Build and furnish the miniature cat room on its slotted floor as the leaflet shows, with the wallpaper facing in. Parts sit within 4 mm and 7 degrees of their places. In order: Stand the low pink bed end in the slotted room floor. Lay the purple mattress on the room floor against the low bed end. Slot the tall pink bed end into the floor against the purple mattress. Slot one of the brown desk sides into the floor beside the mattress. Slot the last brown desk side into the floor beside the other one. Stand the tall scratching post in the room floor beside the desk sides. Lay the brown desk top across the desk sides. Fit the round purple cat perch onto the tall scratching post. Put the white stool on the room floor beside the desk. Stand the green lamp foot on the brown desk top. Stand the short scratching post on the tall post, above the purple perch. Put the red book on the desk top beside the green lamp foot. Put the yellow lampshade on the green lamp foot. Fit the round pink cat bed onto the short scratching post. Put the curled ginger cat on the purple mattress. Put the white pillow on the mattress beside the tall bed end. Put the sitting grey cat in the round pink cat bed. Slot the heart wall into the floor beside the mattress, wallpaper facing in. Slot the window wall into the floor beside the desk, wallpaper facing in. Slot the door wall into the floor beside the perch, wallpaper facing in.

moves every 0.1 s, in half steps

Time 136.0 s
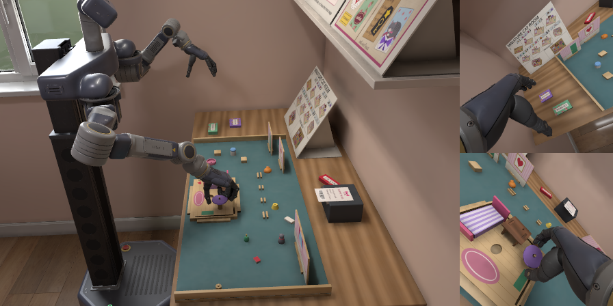C530 R481708538500600500596501527062t515508625i524585626m507584625r490541560l478540555e406621481 L461653700500600500400500498096t515512623i521394624m504394625r487393622l472396602e384651731

Rl501498504
Rr500500504l501499504
R497494500l501499503
R497486500r500500502
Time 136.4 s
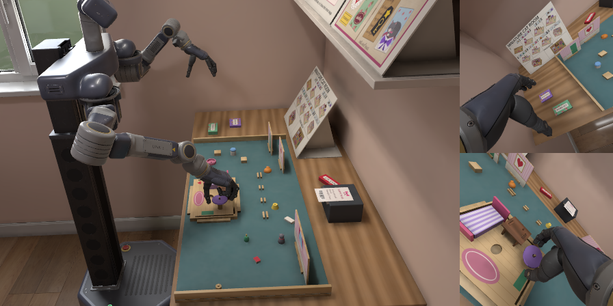C530 R481707538500600500596501527062t515508625i524585626m507585625r490540565l479539559e406621481 L461653700500600500400500498096t515512623i521394624m504394625r487393622l472396602e384651731

R500482500l500500501
R500480500r500500501
R497484500
R497492500
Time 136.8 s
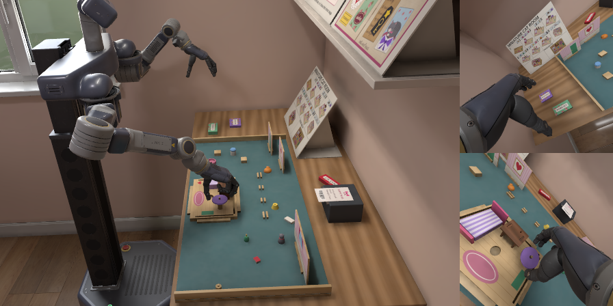C530 R481704538500600499596501527062t515508625i524585626m507585625r490540566l479539559e406617482 L461653700500600500400500498096t515512623i521394624m504394625r487393622l472396602e384651731

hold
hold
hold
R498486504500498500500t500508500i500492500m500492500e506478506
R500472514501494499500t500512500i500489500m500488500
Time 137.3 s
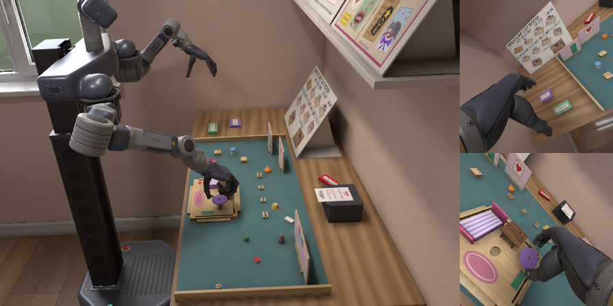C530 R481702539500600500596500528055t515511625i524581626m507581625r490540566l479539559e406615482 L461653700500600500400500498096t515512623i521394624m504394625r487393622l472396602e384651731

R502468542500484497500t500511500i500489500e517488506
R505472572499474496500t500503500m500495500e535512505
R508486586500468494500t500503500m500498500
R509498594500464494500t500501500i500498500
